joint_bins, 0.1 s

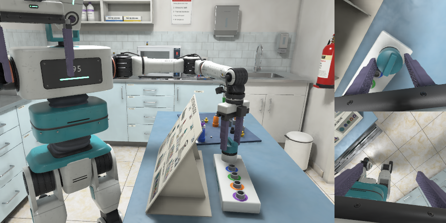R joints 124 34 -76 99 -53 115 -103, 345 -140 405, 0 0 -100, 0 -100 0, 128. L joints 90 64 -91 81 -90 89 15, 496 446 104, 0 0 -100, 2 100 0, 67. Torso joints 396. Base. Camera 1002 -264 495, -75 59 -30, 62 79 1

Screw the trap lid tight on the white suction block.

128 128 128 128 128 128 128 255 127 128 129 127 128 128 162 133 128 128 128 128
